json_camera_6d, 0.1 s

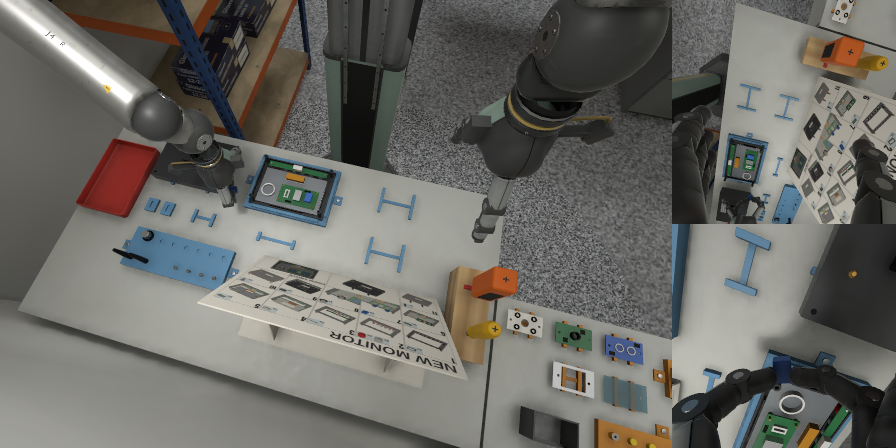R -252 -84 805, 2 34 94, -17 -92 34, 10, tips 0 -15 129, 23 104 128, 0 12 130, -23 104 128. L 198 -59 463, 3 34 94, -8 94 -34, 126, tips 0 76 145, 23 -74 147, 0 -74 147, -23 -74 147. Base. Camera 789, -2 -35 -94
{"right": {"position": [-0.252, -0.084, 0.805], "rotation": [-0.985, 0.167, -0.042, -0.171, -0.925, 0.340], "gripper": 0.010, "thumb": [0.000, -0.015, 0.129], "index": [0.023, 0.104, 0.128], "middle": [0.000, 0.012, 0.130], "ring": [-0.023, 0.104, 0.128]}, "left": {"position": [0.198, -0.059, 0.463], "rotation": [0.996, 0.066, -0.055, -0.080, 0.938, -0.337], "gripper": 0.126, "thumb": [0.000, 0.076, 0.145], "index": [0.023, -0.074, 0.147], "middle": [0.000, -0.074, 0.147], "ring": [-0.023, -0.074, 0.147]}, "base": [0.000, 0.000, 0.000]}

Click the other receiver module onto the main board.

{"right": {"position": [-0.214, -0.086, 0.804], "rotation": [-0.875, 0.461, -0.147, -0.484, -0.817, 0.314], "gripper": 0.000, "thumb": [0.000, -0.010, 0.127], "index": [0.023, 0.104, 0.128], "middle": [0.000, 0.005, 0.127], "ring": [-0.023, 0.104, 0.128]}, "left": {"position": [0.198, -0.059, 0.463], "rotation": [0.996, 0.066, -0.055, -0.080, 0.938, -0.336], "gripper": 0.126, "thumb": [0.000, 0.076, 0.145], "index": [0.023, -0.074, 0.147], "middle": [0.000, -0.074, 0.147], "ring": [-0.023, -0.074, 0.147]}, "base": [0.000, 0.000, 0.000]}
